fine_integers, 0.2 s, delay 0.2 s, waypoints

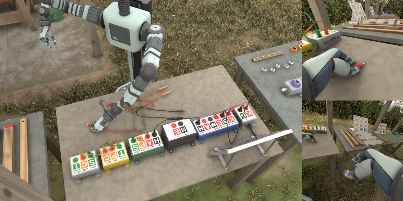R 350 -368 255, 5 53 -85, 99 -10 0, 14, tips 12 21 104, 13 58 105, 6 36 62, -8 34 55. L 623 71 11, 9 -69 -71, -99 -14 0, 1, tips 14 -30 105, 13 -51 106, 6 -36 62, -8 -34 55. Base. Camera 1078 703 1238, -52 -27 -81, -46 89 0
34971,-36839,25500,-20114,-18146,-5745,1387,1239,2075,10428,1265,5816,10503,551,3628,6205,-811,3415,5531,62300,7111,1132,18995,-16575,7764,112,1353,-2987,10485,1294,-5098,10562,567,-3621,6179,-846,-3413,5508,0,0,0

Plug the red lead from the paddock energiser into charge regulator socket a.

35057,-36786,25547,-20114,-18144,-5742,1499,1231,2056,10429,1264,5818,10514,548,3638,6226,-809,3415,5541,62300,7111,2132,18865,-16711,7694,71,1334,-3847,10230,1410,-4313,10306,575,-3641,5503,-845,-3418,5086,-7,11,-6
